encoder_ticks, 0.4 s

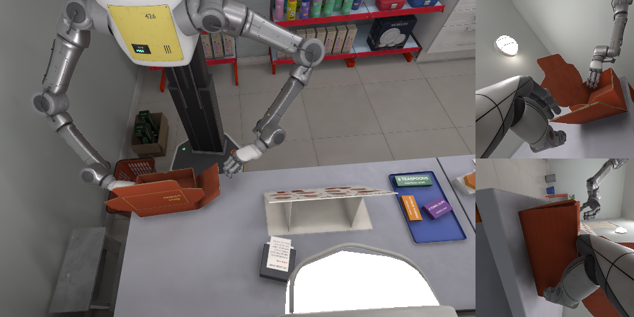R joints 35 41 -81 74 -4 23 -8, 593 -87 836, 64 40 -65, -41 90 15, 23, tips 15 31 135, 25 70 136, 6 70 135, -11 70 131. L joints -10 67 -43 108 19 21 20, 438 312 934, 41 -45 -79, -53 59 -61, 29, tips 15 -28 134, 25 -73 135, 6 -73 135, -11 -74 131. Torso joints 901. Base. Camera 943 476 1886, -51 -13 -85, -13 99 -7
2444,2511,1126,2890,2006,2312,1951,23,15,31,135,25,70,136,6,70,135,-11,70,131,1936,2808,1561,3281,2263,2292,2274,29,15,-28,134,25,-73,135,6,-73,135,-11,-74,131,901,0,0,2048

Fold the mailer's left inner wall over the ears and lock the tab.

2421,2502,1150,2882,2000,2314,1916,22,15,32,135,25,69,135,6,70,135,-11,70,131,1944,2705,1528,3115,2261,2451,2224,29,14,-28,134,24,-74,135,6,-73,135,-11,-74,131,901,0,0,2048
